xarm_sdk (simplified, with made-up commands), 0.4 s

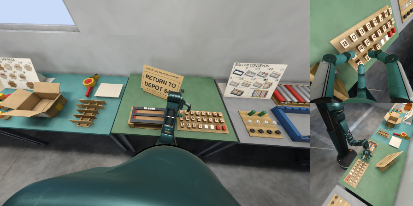R 525 -68 934, 10 -54 -83, -77 -57 28, 40, tips 0 -28 153, 25 14 153, -25 14 153. Base. Camera 101 20 1554, 57 16 -81, 27 -96 0
arm.set_servo_cartesian([524.8, -68.2, 934.2, 161.6, -28.5, -44.2])
arm.set_gripper_position(231)
arm.move_thumb(0.0, -28.2, 152.6)
arm.move_index(24.6, 14.2, 152.6)
arm.move_middle(-24.6, 14.2, 152.6)
base.move(0.0, 0.0, 0.0)

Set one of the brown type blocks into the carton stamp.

arm.set_servo_cartesian([539.4, -147.0, 895.3, 161.7, -28.3, -42.0])
arm.set_gripper_position(230)
arm.move_thumb(0.0, -28.3, 152.6)
arm.move_index(25.0, 14.1, 152.9)
arm.move_middle(-24.9, 14.1, 152.9)
